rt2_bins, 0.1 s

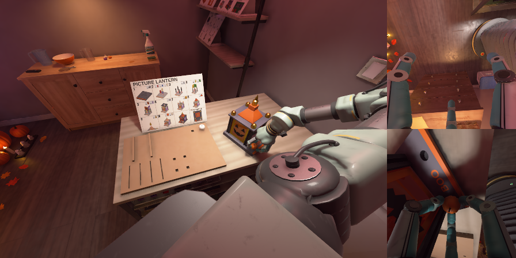R 221 -592 49, 24 -1 -97, -46 88 -12, 32, tips 0 -25 147, 21 13 147, -20 11 146. L 308 502 277, 0 0 -100, 0 -100 0, 142, tips 0 82 147, 71 -41 147, -71 -41 147. Base. Head -40 46. Camera 84 -52 643, 53 -45 -72, -65 -76 0

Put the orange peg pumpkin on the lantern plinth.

0 128 128 128 128 128 128 225 128 128 128 128 128 128 128 128 128 128 128 128 128 128 128 0 128 128 128 128 128 128 128 128 128 128 128 128 128 128
